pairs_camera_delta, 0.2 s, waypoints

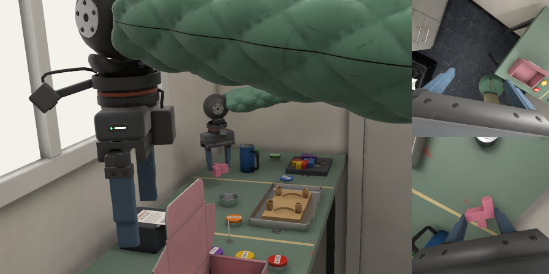R 45 99 1685, 5 97 25, -90 15 -40, 58. L -74 81 533, 5 97 25, 5 -25 97, 110. Base. Camera 593, -5 -97 -25

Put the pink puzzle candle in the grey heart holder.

R: position x=+42 y=-72 z=+0 rotation rx=+1.3 ry=+23.6 rz=+6.0 grip=-10 | L: position x=+0 y=+0 z=+0 rotation rx=+0.1 ry=+0.0 rz=+0.1 | base forward=+0 left=+0 turn_left=+0.0
